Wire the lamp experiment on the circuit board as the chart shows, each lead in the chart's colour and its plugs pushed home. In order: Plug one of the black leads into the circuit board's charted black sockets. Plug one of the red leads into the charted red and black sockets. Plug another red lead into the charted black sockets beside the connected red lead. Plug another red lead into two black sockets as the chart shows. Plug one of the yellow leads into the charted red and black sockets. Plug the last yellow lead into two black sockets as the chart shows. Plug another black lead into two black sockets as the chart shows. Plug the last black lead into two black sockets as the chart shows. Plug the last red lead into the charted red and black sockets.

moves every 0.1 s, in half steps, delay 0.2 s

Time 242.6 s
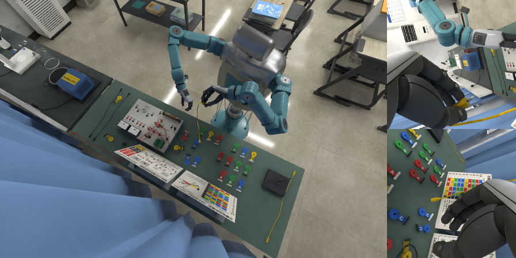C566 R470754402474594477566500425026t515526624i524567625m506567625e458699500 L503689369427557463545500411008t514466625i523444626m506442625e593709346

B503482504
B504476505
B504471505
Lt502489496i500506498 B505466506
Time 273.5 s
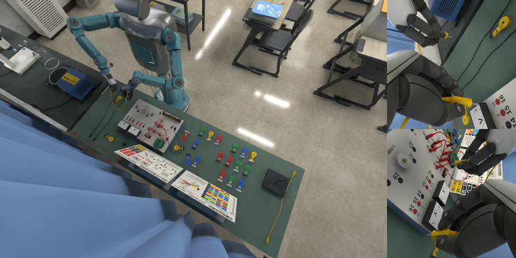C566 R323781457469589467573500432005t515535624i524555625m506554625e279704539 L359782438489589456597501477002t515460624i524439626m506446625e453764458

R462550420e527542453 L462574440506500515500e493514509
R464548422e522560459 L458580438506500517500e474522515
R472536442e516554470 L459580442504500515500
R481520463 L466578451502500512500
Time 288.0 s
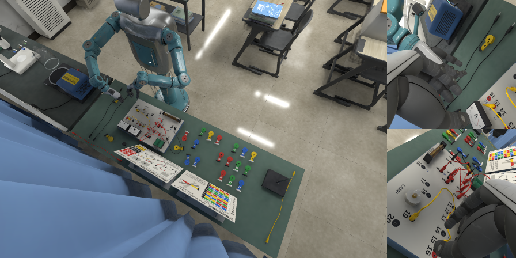C566 R337793441500600500585500448011t515528624i516564625m506543573e295735519 L377766433487594469592500460026t515473625i524433625m506433625e465752453

Rt500499500 B498517500
B498520500
B498524500
B497528500
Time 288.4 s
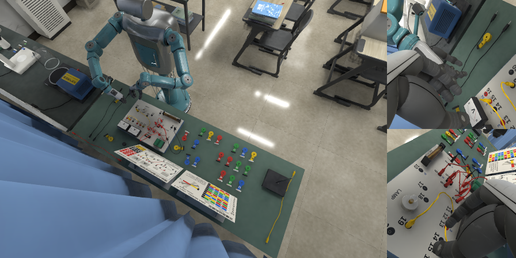C566 R343793439500600500585500448014t515527625i515567625m506543574e301735516 L382766430487594469592500460026t515473625i524433625m506433625e471752450

B497531500
B497533500
B496536500
B496540501
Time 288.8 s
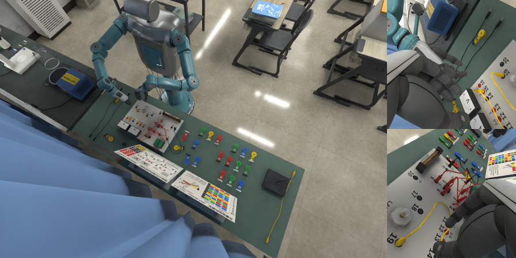C566 R354793434500600500585500448014t515526624i515567626m506543574e312735512 L394766426487594469592500460026t515473625i524433625m506433625e482752446

B496543501
B496545500
B495548500
R498500500500498500500 B495550500
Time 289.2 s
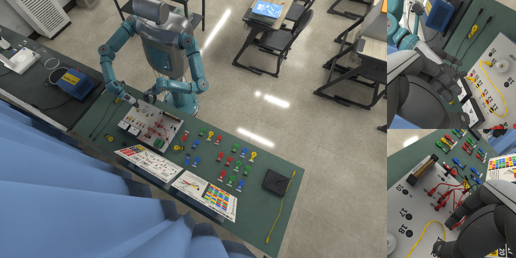C566 R371793427500600500585500448014t515526624i515567626m506543574e329735505 L410766419487594469592500461026t515473625i524433625m506433625e499752439

R502500500 B495553500
B495556500
B494558500
B494559501
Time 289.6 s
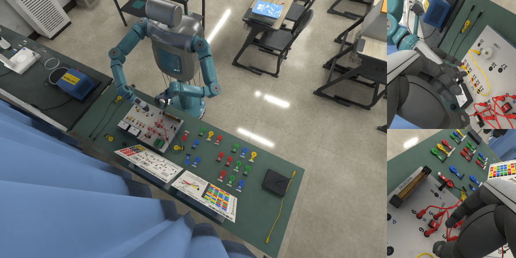C566 R392792419500600500586500449014t515526624i515567626m506543574e350735496 L431766410487594469592500461026t515473625i524433625m506433625e520752430

B494561501
B494564500
B494566500
B494567500
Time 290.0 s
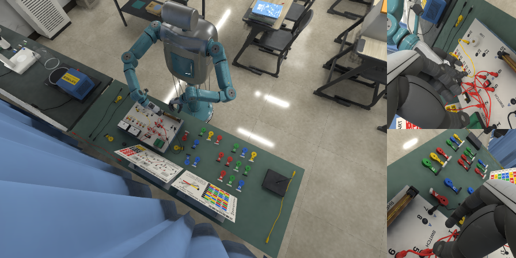C566 R417793409500600500586500449014t515526624i515567626m506543574e375735486 L456766400487594468592500461026t515473625i524433625m506433625e545752420

B493568500
B493569501
B493570501
B493571500
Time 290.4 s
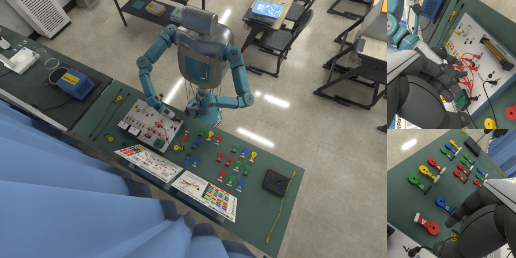C566 R445793397500600500586500449014t515526624i515567626m506543574e403735474 L485766388487594469592500461026t515473625i524433625m506433625e573752409

B493572500
B493573500
B493573500
B493573501
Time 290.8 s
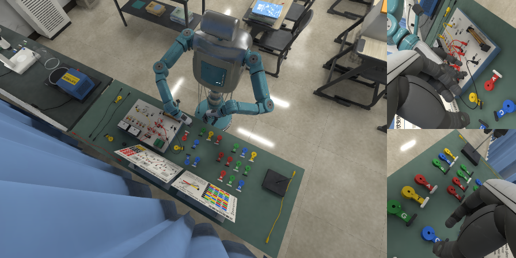C566 R476793385500600500586500449014t515526624i515567626m506543574e433735462 L515766376487594469592500461026t515473625i524433625m506433625e603752397

B493573501
B493573500
B493573500
B493573500
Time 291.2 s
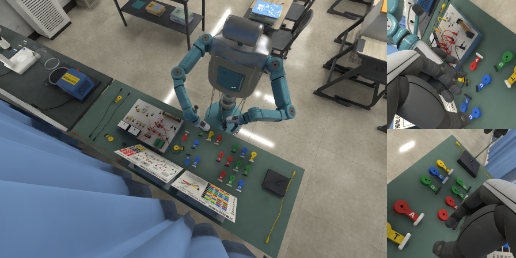C566 R507793372500600500586500449014t515526624i515567626m506543574e464735449 L546766364487594468592500461026t515473625i524433625m506433625e634752384

B493572500
B493571501
B493571501
B493570500
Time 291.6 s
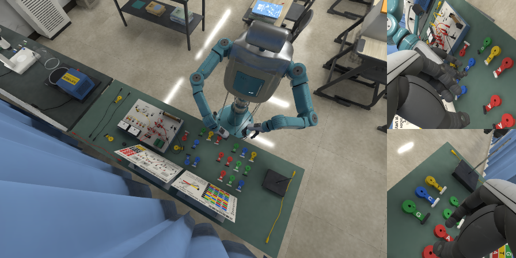C566 R537793360500600500586500449014t515526624i515567626m506543574e495735437 L577766351487594469592500461026t515473625i524433625m506433625e665752372

B493568500
B494566500
B494565500
B494563501
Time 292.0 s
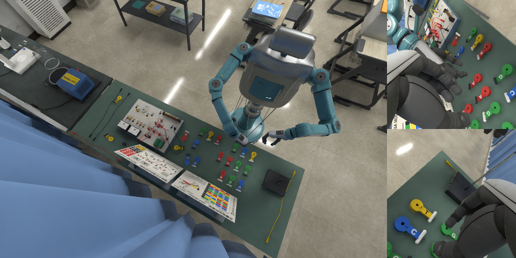C566 R567793348500600500586500449014t515526624i515567626m506543574e524735425 L606766339487594469592500461026t515473625i524433625m506433625e694752360

B494561501
B494560500
B494558500
B495555500
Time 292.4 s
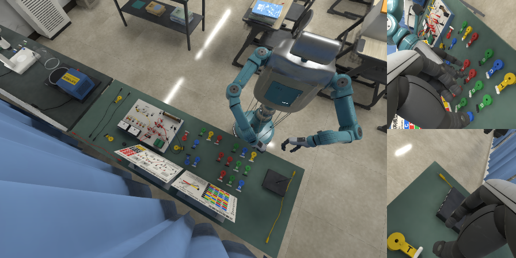C566 R594793337500600500586500449014t515526624i515567626m506543574e551735413 L633766328487594468592500461026t515473625i524433625m506433625e721752349

B495553500
B495550500
B495548501
B496545501
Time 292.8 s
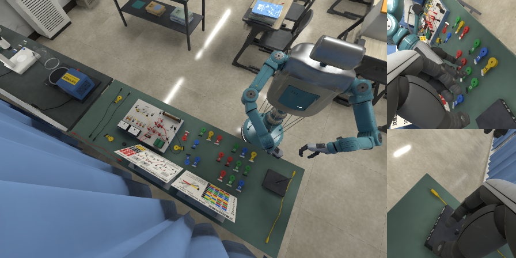C566 R617793327500600500586500449014t515526624i515567626m506543574e575735404 L657766319487594468592500461026t515473625i524433625m506433625e745752340

B496542500
B496539500
B497537500
B497534500
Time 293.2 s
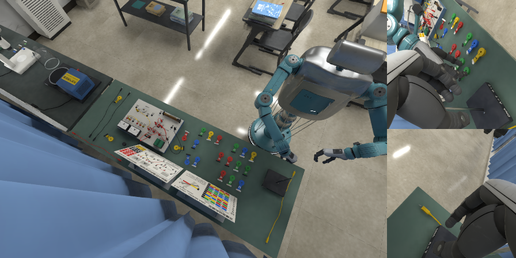C566 R637793319500600500586500449014t515526624i515567626m506543574e594735396 L676766311487594468592500461026t515473625i524433625m506433625e764752332

B497530500
B497526500
B498523500
B498520500
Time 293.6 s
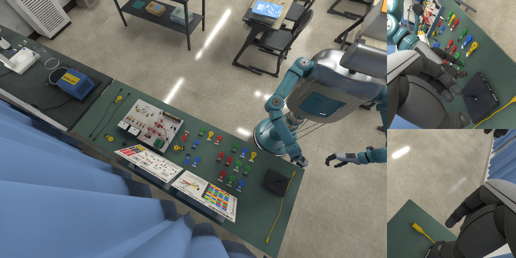C566 R651793314500600500586500449014t515526624i515567626m506543574e608735390 L691767305487594469592500461026t515473625i524433625m506433625e778752326

B498517500
B499514500
B499510500
B499506500
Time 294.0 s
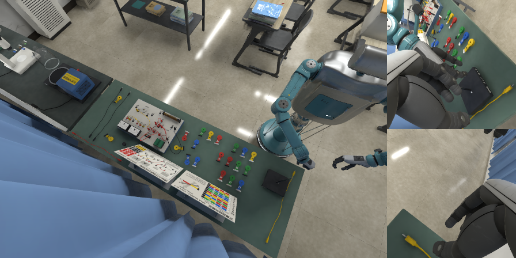C566 R660793310500600500586500449014t515526624i515567626m506543574e617735387 L699766302487594469592500461026t515473625i524433625m506433625e787752323

B500503500
hold
hold
hold
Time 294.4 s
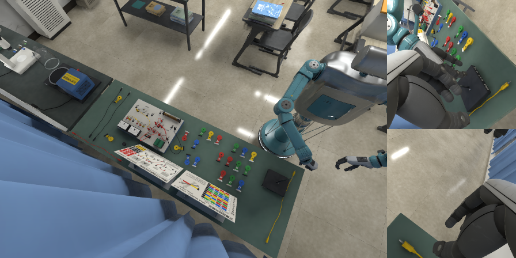C566 R663793309500600500586500449014t515526624i515567626m506543574e620735386 L702766301487594468592500461026t515473625i524433625m506433625e790752322

hold
B502501500
B508507500
B516514500
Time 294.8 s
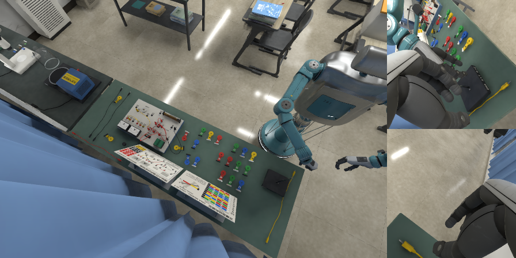C566 R663793309500600500586500449014t515526624i515567626m506543574e620735386 L702766301487594468592500461026t515473625i524433625m506433625e790752322

B519516500
B513510500
hold
hold
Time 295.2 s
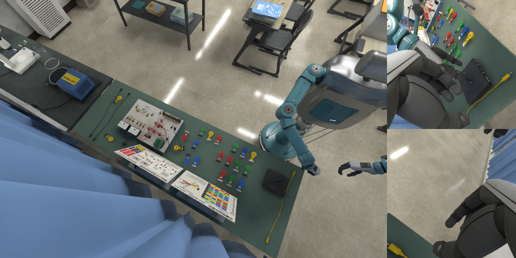C566 R665793300500600500586500449014t515526624i515567626m506543574e621735379 L704767292487594469592500461026t515473625i524433625m506433625e792752314

hold
hold
hold
hold
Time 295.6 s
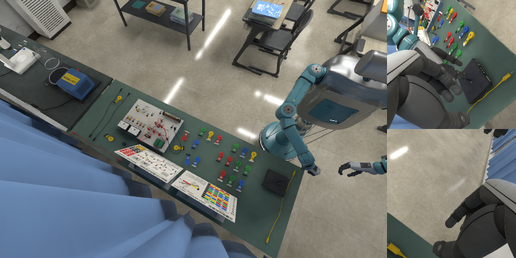C566 R664792301500600500586500449014t515526624i515567626m506543574e622735377 L704766293487594468592500461026t515473625i524433625m506433625e792752313

R500502502t500501500i500499500
R502516500t500502500i500498500
R504536503t501508498i501492498m500500499
R505566507500502500500t500502500i500498500m499500500
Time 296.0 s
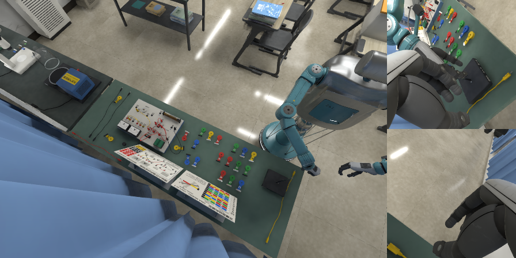C566 R664793301500600500586500449013t515527624i515567626m506543574e622735377 L704766293487594468592500461026t515473625i524433625m506433625e792752313

R509592507t500506498i500493498m500500499
R511610508500502500500t499498501i499502501m500500501
R509612507t500501500i500498500m501500500e530556500
R505602507498502500500t500497501i500504501m500500501e534550499
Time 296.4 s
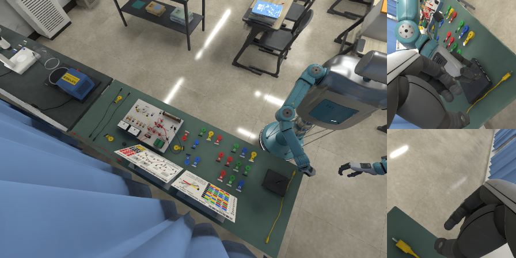C566 R666809302500600500586500449005t516532623i516561624m506543574e624742378 L704766292487594468592500461026t515473625i524433625m506433625e792752313

R504584503i500502500e536544499
R502558502
R502534502
R500514500
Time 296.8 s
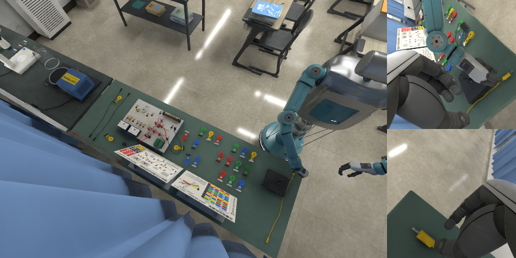C566 R667830303501600500585499448009t515530624i516564625m506543574e632754377 L704766292487594468592500461026t515473625i524433625m506433625e792752313

hold
hold
hold
R503506506
R508512513
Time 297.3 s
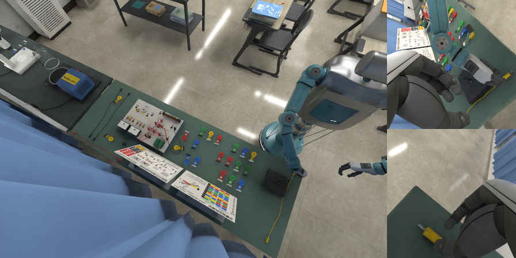C566 R667833303501600500585499448009t515529624i516564625m506543575e634757377 L704766292487594468592500461026t515473625i524433625m506433625e792752313

R510516517
R510516515
R507516509
R501512504
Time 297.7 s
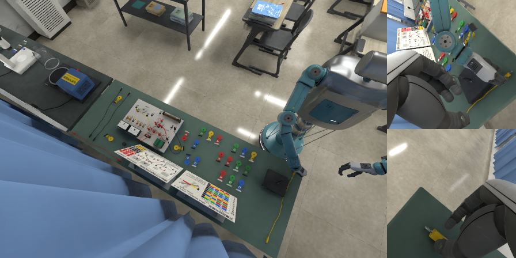C566 R668835305500600500585500448009t515529624i516564625m506543575e633758379 L704766292487594468592500461026t515473625i524433625m506433625e792752313

R500508500
hold
R500502500
R500502500
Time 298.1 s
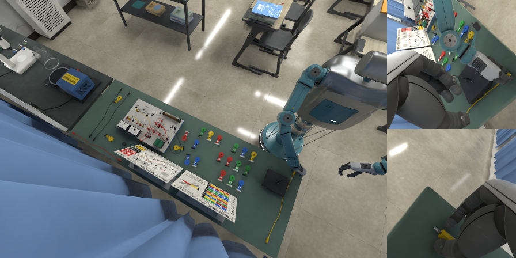C566 R669838307500600500585499448009t515529624i516564625m506543575e633759380 L704766292487594468592500461026t515473625i524433625m506433625e792752313

hold
hold
R500502500t500502500i500499500
R500504500t500505500i500497500
R500508500
